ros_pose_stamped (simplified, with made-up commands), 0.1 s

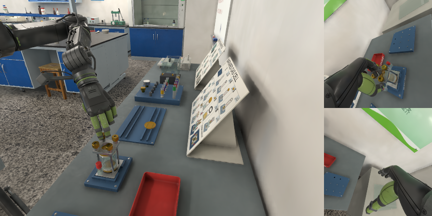R 502 -148 423, 0 0 -100, 100 0 0, 96, tips 15 -12 123, 21 106 124, 4 106 125, -13 107 122, -28 104 102. L 432 273 140, 12 5 -99, -86 51 -7, 25, tips 15 -27 124, 24 -66 125, 6 -67 125, -10 -41 66, -21 -38 59. Base. Camera 787 -55 467, -38 79 -48, 90 44 1
right_pose: {position: {x: 0.5015, y: -0.1478, z: 0.4234}, orientation: {x: -0.707, y: -0.707, z: 0.001, w: 0.001}}
right_gripper: {position: 0.0960}
right_thumb: {thumb_x: 0.0149, thumb_y: -0.0120, thumb_z: 0.1231}
right_index: {index_x: 0.0211, index_y: 0.1056, index_z: 0.1242}
right_middle: {middle_x: 0.0039, middle_y: 0.1063, middle_z: 0.1253}
right_ring: {ring_x: -0.0125, ring_y: 0.1067, ring_z: 0.1216}
right_little: {little_x: -0.0281, little_y: 0.1044, little_z: 0.1022}
left_pose: {position: {x: 0.4320, y: 0.2729, z: 0.1400}, orientation: {x: -0.494, y: 0.867, z: -0.006, w: 0.065}}
left_gripper: {position: 0.0249}
left_thumb: {thumb_x: 0.0149, thumb_y: -0.0266, thumb_z: 0.1240}
left_index: {index_x: 0.0238, index_y: -0.0665, index_z: 0.1255}
left_middle: {middle_x: 0.0060, middle_y: -0.0666, middle_z: 0.1253}
left_ring: {ring_x: -0.0100, ring_y: -0.0405, ring_z: 0.0660}
left_little: {little_x: -0.0214, little_y: -0.0385, little_z: 0.0591}
base: {forward: 0.0000, left: 0.0000, turn_left: 0.000}

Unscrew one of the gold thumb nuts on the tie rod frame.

right_pose: {position: {x: 0.5015, y: -0.1478, z: 0.4234}, orientation: {x: -0.707, y: -0.707, z: 0.002, w: 0.001}}
left_pose: {position: {x: 0.4338, y: 0.2742, z: 0.1403}, orientation: {x: -0.379, y: 0.923, z: -0.019, w: 0.061}}
left_gripper: {position: 0.0255}
left_thumb: {thumb_x: 0.0147, thumb_y: -0.0266, thumb_z: 0.1242}
left_index: {index_x: 0.0237, index_y: -0.0659, index_z: 0.1256}
left_middle: {middle_x: 0.0060, middle_y: -0.0665, middle_z: 0.1254}
left_ring: {ring_x: -0.0100, ring_y: -0.0405, ring_z: 0.0656}
left_little: {little_x: -0.0208, little_y: -0.0387, little_z: 0.0585}
base: {forward: 0.0000, left: -0.0001, turn_left: 0.000}
